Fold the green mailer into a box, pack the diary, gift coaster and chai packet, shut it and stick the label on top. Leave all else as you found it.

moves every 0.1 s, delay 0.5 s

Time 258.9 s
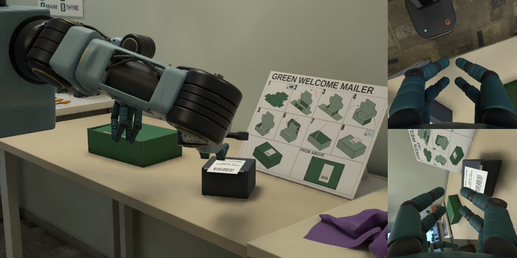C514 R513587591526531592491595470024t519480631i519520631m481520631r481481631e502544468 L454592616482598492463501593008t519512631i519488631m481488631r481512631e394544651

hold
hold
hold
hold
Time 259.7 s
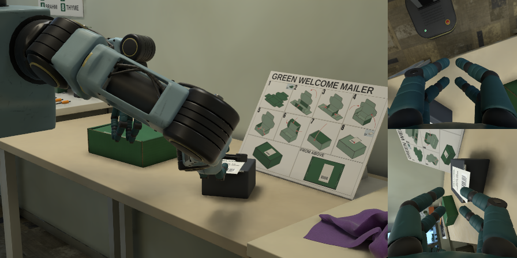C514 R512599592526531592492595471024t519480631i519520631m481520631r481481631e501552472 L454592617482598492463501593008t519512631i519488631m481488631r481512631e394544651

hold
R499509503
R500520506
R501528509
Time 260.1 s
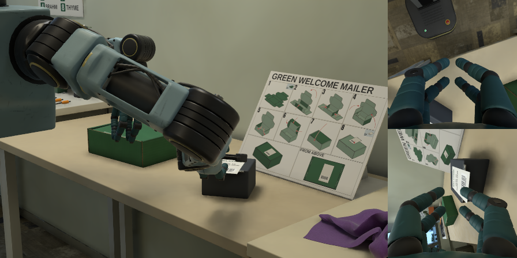C514 R512599592526531592492595470024t519480631i519520631m481520631r481481631e501552472 L454592617482598492463501593008t519512631i519488631m481488631r481512631e394544651

R502529511
R503522515
R503516518
R503508518
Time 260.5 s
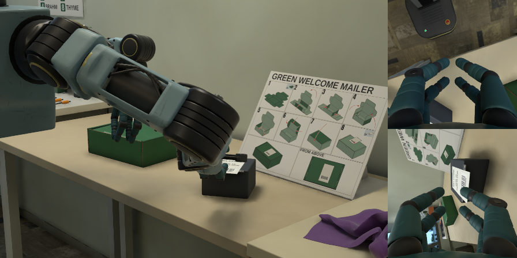C514 R512601593526531592492595470024t519480631i519520631m481520631r481481631e501554473 L454592617482598492463501593008t519512631i519488631m481488631r481512631e394544651

R503503516
R503500513
R502500511
R501500507
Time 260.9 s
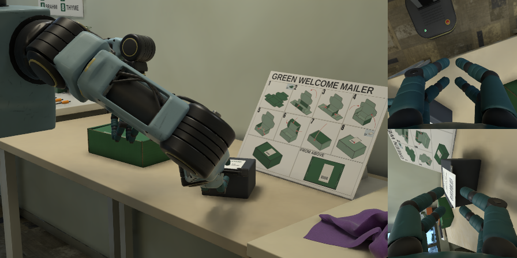C514 R513609596525531592492595471024t519480631i519520631m481520631r481481631e499560476 L454592617482598492463501593008t519512631i519488631m481488631r481512631e394544651

hold
hold
hold
Rt500505500i500496500m500495500r500504500
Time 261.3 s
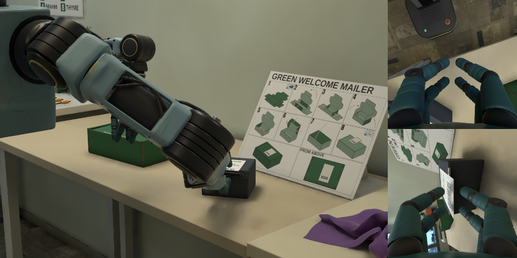C514 R515612602525531592492595471024t519480631i519520631m481520631r481481631e500563482 L454592617482598492463501593008t519512631i519488631m481488631r481512631e394544651

hold
Rt500505500i500496500r500504500
Rt500505500i500496500m500495500r500504500
Rt500505500i500496500m500495500r500504500
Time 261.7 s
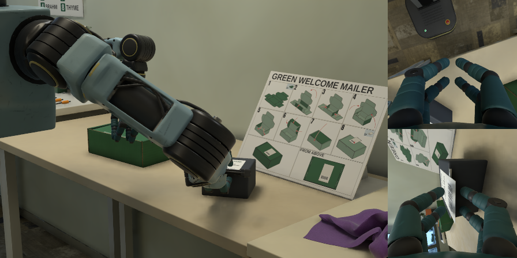C514 R515612604526531592492595470024t519480631i519520631m481520631r481481631e500563484 L454592617482598492463501593008t519512631i519488631m481488631r481512631e394544651

Rt500505500i500496500r500504500
Rt500505500i500496500m500495500r500504500
Rt500505500i500496500m500495500r500504500
Rt500505500i500496500r500504500
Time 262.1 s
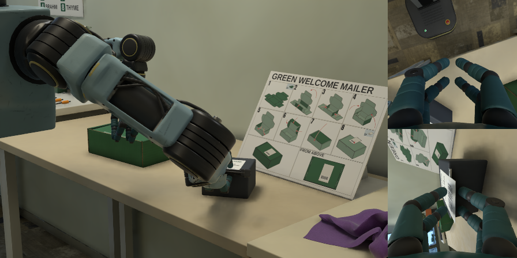C514 R515612604526531592492595470016t519485631i519517631m481516631r481484631e500563484 L454592617482598492463501593008t519512631i519488631m481488631r481512631e394544651

Rt500500499i500496500m500495500r500504500
Rt500499499i500496500r500504500
Ri500496500r500500501
Ri500496500
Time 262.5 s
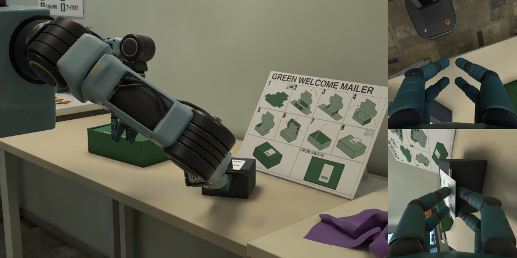C514 R515612604526531592492595470006t519490631i519513631m481511631r481488631e500563484 L454592617482598492463501593008t519512631i519488631m481488631r481512631e394544651

Rt500504499i500497499m500495498r500505498
Ri500498498r500506497
hold
Ri500497498
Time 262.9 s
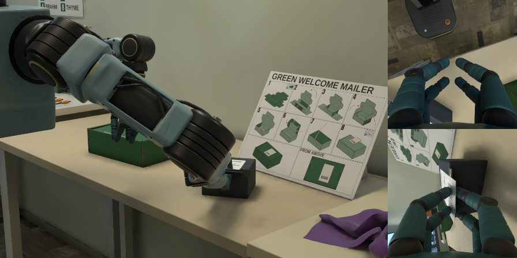C514 R515612604526531592492595470001t519491631i519508631m481507631r481491631e500563484 L454592617482598492463501593008t519512631i519488631m481488631r481512631e394544651

Rt500502499m500495498
R499499500
R499495499
R499490498
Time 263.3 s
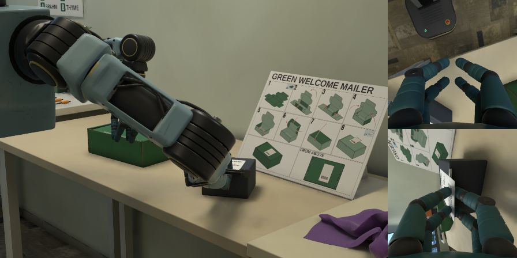C514 R515612604526531592492595470000t519492631i519507631m481506631r481492631e500563484 L454592617482598492463501593008t519512631i519488631m481488631r481512631e394544651

R498487497
R498483496499500500500
R497473494497500501500
R498462494494500501500
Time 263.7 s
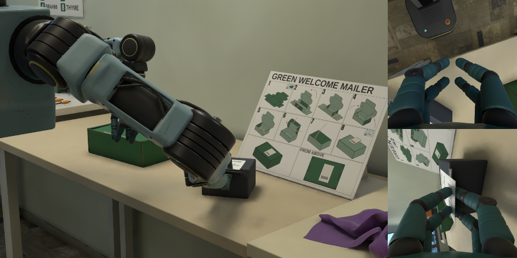C514 R515612604526531592492595470000t519492631i519507630m481506631r481492631e500563484 L454592617482598492463501593008t519512631i519488631m481488631r481512631e394544651

R498455494492500502500
R498453493490499502500
R497452493490499503500
R497455493490499503500
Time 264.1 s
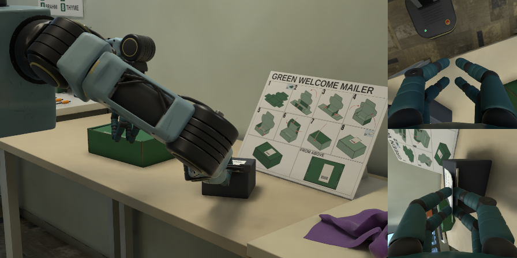C514 R515607603526531591491595470000t519492630i519506630m481506631r481492631e503558482 L454592617482598492463501593008t519512631i519488631m481488631r481512631e394544651

R497468495
hold
hold
hold
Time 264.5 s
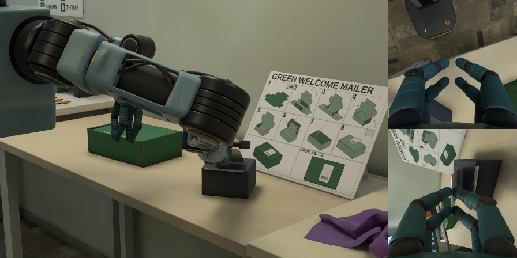C514 R515595601525539589490592463000t519492630i519506630m481505631r481492631e507546481 L454592617482598492463501593008t519512631i519488631m481488631r481512631e394544651

R499499500
L499499502500502499500
L500499515500510498500
L501499530499520496500
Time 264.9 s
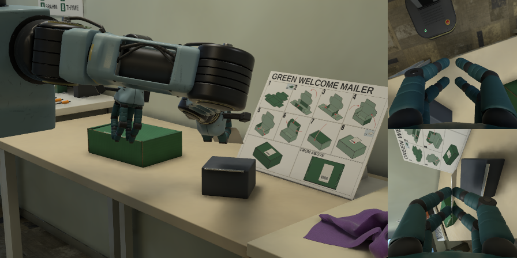C514 R514583599524547585487588455000t519492630i519506630m481505631r481492631e509535480 L454592617482598492463501593008t519512631i519488631m481488631r481512631e394544651

L502498542499528495500
L502498546499531494500
L502498546500531494500
L502498546500531494500
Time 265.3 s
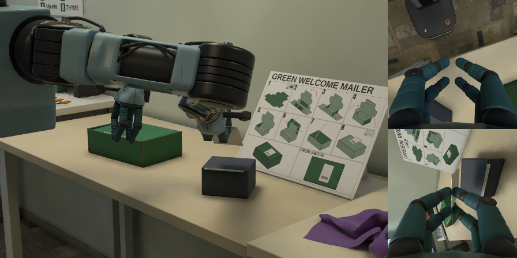C514 R514583599523547585487588455000t519492630i519506630m481505631r481492631e509535480 L454592617482598492463501593008t519512631i519488631m481488631r481512631e394544651

L502498546500531494500
L502498547500532494500
L502498547500532493500
L502498546500531493500
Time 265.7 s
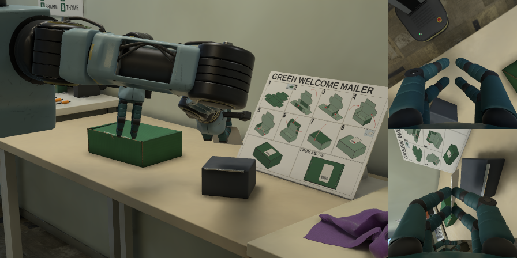C514 R514583599523547585487588455000t519492630i519506630m481505631r481492631e509535480 L456592629485599495490504599008t519512631i519488631m481488631r481512631e390542653

L502498546500531493500
L502499544500529494500
Ri500498499m500495497 L501499531500521496500
hold
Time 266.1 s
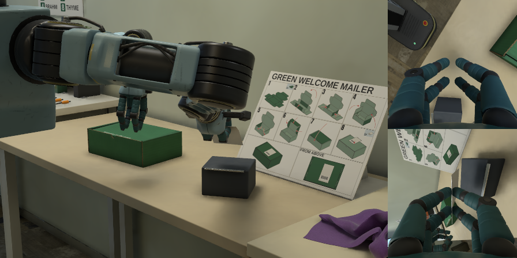C514 R514583599523547585487588455000t519492630i519506630m481505631r481492631e509535480 L457591645491600498527504596008t519512631i519488631m481488631r481512631e386540655

L500499504501504499500
hold
L499499499
hold
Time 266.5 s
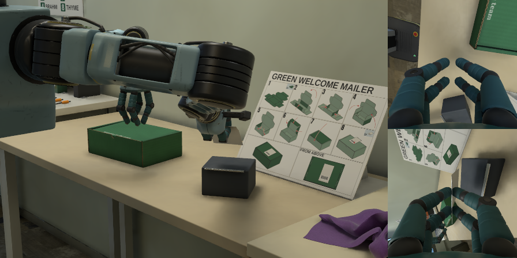C514 R514583599523547585487588455000t519492630i519506630m481505631r481492631e509535480 L458591661498600499560502580008t519512631i519488631m481488631r481512631e383539656

B503506500
B508515500
B514527500
B520537500
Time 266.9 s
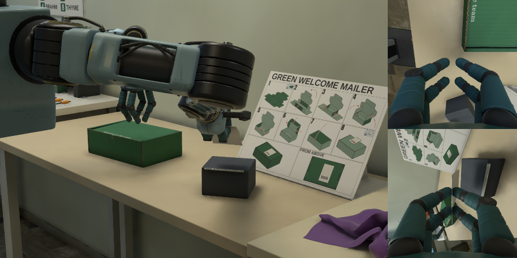C514 R514583599523547585487588455000t519493630i519507630m481506631r481492631e509535480 L459591665500600500568501573008t519512631i519488631m481488631r481512631e383539656

B524547501
B528554501
B530558501
B532560500
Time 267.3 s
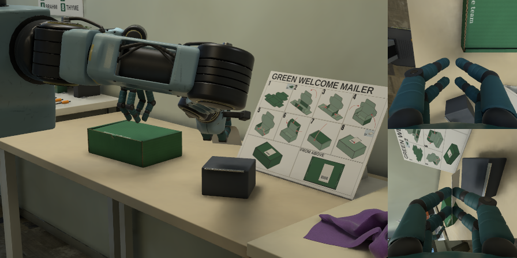C514 R514583601523547585487589455000t519493630i519507630m481506631r481492631e508535482 L458590667499600500568500573008t519512631i519488631m481488631r481512631e382539659

B531560501
B530558501
B528554501
B525547500
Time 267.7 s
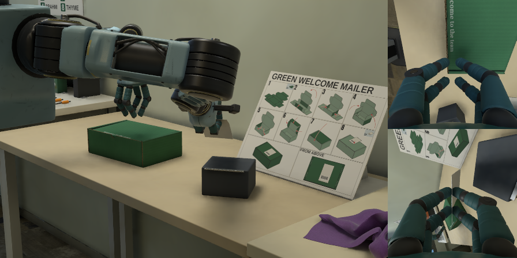C514 R509583622523547585488588455000t519493630i519507630m481506631r481492631e504535503 L453591688500600500568500573008t519512631i519488631m481488631r481512631e377539679

B520538500
B514528500
B508517500
hold
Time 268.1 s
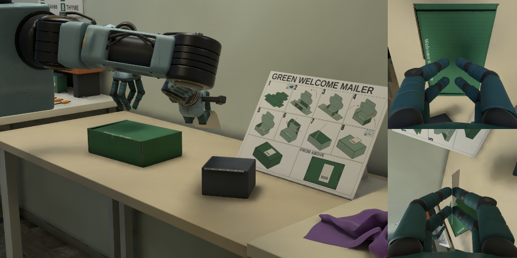C514 R502583650523547585488588455000t519493630i519507630m481506631r481492631e497535529 L446591715500600500568500573008t519512631i519488631m481488631r481512631e370539706

hold
hold
hold
hold
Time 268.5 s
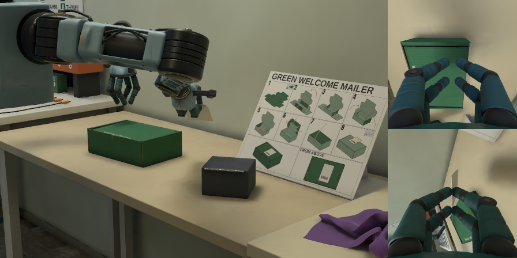C514 R497583668523547585488588454000t519493630i519507630m481506631r481492631e493535547 L442591734500600499568501574008t519512631i519488631m481488631r481512631e366539724

hold
hold
hold
R481500512500505500500 L499499500
